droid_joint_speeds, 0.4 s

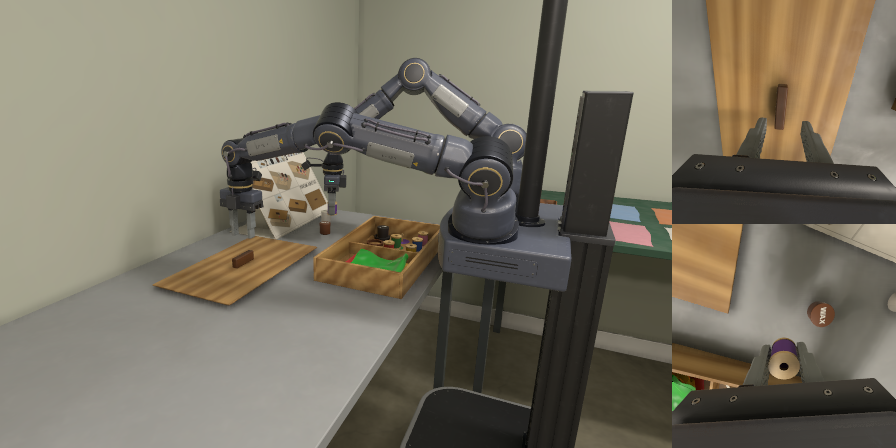R joints -17 59 -7 75 -17 51 2, 567 -77 107, 1 0 -100, 38 -93 0, 32. L joints 8 73 15 33 -36 76 -85, 686 248 107, 0 0 -100, -100 1 0, 44. Torso joints 580. Base. Camera -59 1230 510, 40 -86 -30, -91 -42 1

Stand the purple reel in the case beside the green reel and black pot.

[-0.05, -0.45, -0.04, 0.92, -0.18, -0.44, -0.11, 0.76, 0.00, 0.00, 0.00, -0.01, 0.00, 0.00, 0.00, 0.60, 0.000, 0.000, 0.000, 0.000]
